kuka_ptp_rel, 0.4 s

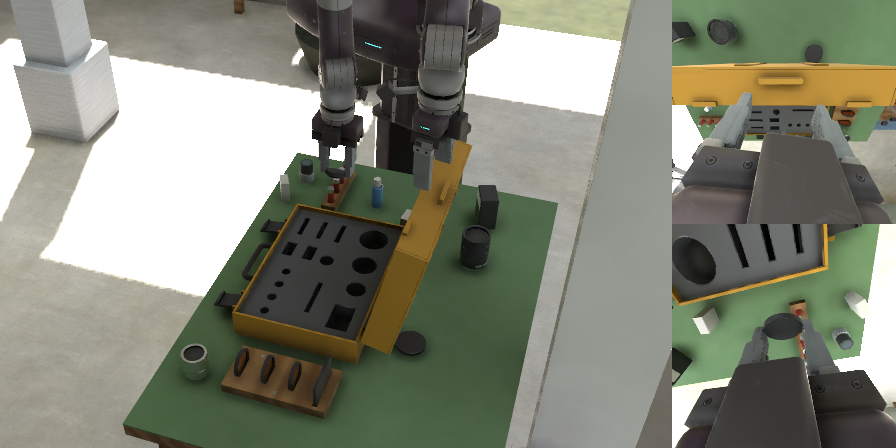R joints -50 46 26 92 -1 16 32, 306 105 137, 0 -1 -100, 33 -94 1, 44. L joints 31 27 13 94 0 46 69, 420 410 340, -1 0 -100, 98 19 -1, 76. Torso joints 974. Base. Camera 1405 1031 1177, -59 -50 -64, -65 76 0

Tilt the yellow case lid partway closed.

R: PTP_REL {A1 0.08, A2 -0.03, A3 0.03, A4 0.05, A5 0.08, A6 -0.06, A7 -0.15}
R: GRIP(37.2)
L: PTP_REL {A1 2.27, A2 0.79, A3 0.90, A4 0.16, A5 0.10, A6 -1.84, A7 6.91}
